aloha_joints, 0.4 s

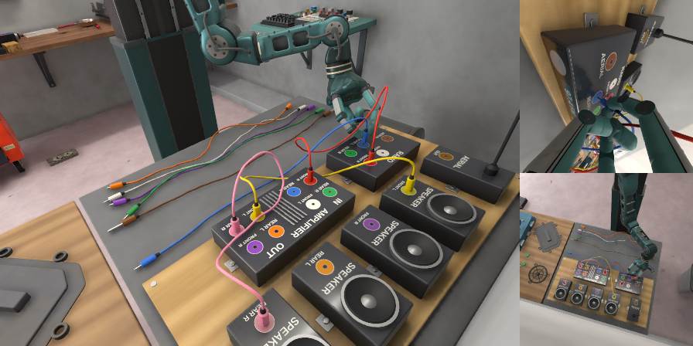R joints -41 8 93 -14 -89 71, 483 168 78, 76 -36 -54, 42 -35 83, 18, tips 0 29 104, 9 5 150, -10 6 150. Torso joints 747. Base. Camera 791 -368 436, -63 48 -61, 65 76 -8
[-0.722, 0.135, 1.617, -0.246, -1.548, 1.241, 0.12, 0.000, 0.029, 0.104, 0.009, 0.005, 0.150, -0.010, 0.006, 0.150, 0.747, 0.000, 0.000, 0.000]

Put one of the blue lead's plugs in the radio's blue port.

[-0.716, 0.138, 1.563, -0.241, -1.503, 1.247, 0.02, 0.000, 0.029, 0.104, -0.006, -0.003, 0.140, 0.004, -0.002, 0.140, 0.747, 0.000, 0.000, 0.000]
